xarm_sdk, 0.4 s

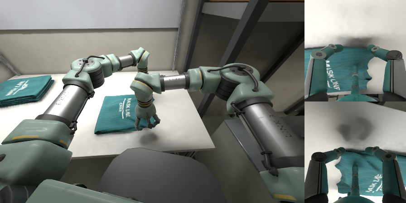R 391 102 53, 0 0 -100, 9 100 0, 57, tips 0 -36 146, 32 18 147, -32 18 147. L 643 177 53, -1 0 -100, 67 -74 0, 69, tips 0 43 147, 37 -21 147, -37 -21 147. Base. Camera 108 17 501, 70 13 -70, 19 -98 0
right.set_servo_cartesian([391.3, 102.2, 53.4, -179.9, -0.2, 175.0])
right.set_gripper_position(339)
right.move_thumb(0.0, -36.4, 146.4)
right.move_index(31.5, 18.1, 146.8)
right.move_middle(-31.5, 18.0, 146.9)
left.set_servo_cartesian([642.7, 177.3, 53.2, -179.9, 0.5, 42.1])
left.set_gripper_position(413)
left.move_thumb(0.0, 42.9, 146.7)
left.move_index(36.8, -21.0, 146.7)
left.move_middle(-36.7, -21.0, 147.0)
base.move(0.0, 0.0, 0.0)

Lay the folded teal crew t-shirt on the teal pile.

right.set_servo_cartesian([390.4, 103.1, 49.5, -180.1, -0.2, 174.8])
right.move_thumb(0.0, -36.0, 146.4)
right.move_index(31.6, 18.2, 146.8)
right.move_middle(-31.6, 18.2, 146.8)
left.set_servo_cartesian([642.3, 177.7, 49.9, -179.9, 0.5, 42.6])
left.move_thumb(0.0, 41.9, 146.7)
left.move_index(36.4, -20.7, 146.7)
left.move_middle(-36.4, -20.7, 146.9)
